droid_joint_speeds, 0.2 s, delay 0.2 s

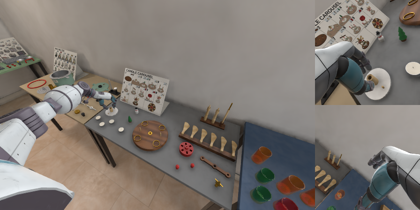R joints 1 113 15 120 91 -56 42, 560 -410 1332, 0 0 -100, 100 0 0, 119, tips 21 -14 152, 30 130 154, 6 130 155. L joints 53 54 -50 44 115 -56 -81, 721 633 844, 11 -3 -99, -71 70 -10, 32, tips 22 -32 153, 34 -84 155, 9 -85 155. Torso joints 568. Base. Head 18 42. Camera 107 26 1555, 71 23 -67, 31 -95 0

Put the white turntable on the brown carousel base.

[0.00, 0.00, 0.00, 0.00, 0.00, 0.00, 0.00, 0.00, 0.000, 0.000, 0.000, 0.000, 0.000, 0.000, 0.000, 0.000, 0.000, -0.01, -0.05, 0.02, -0.08, 0.00, -0.01, -0.07, 0.73, 0.000, 0.000, 0.000, 0.000, 0.000, 0.000, 0.000, 0.000, 0.000, 0.000, 0.000, 0.000, 0.00, 0.00, 0.00]
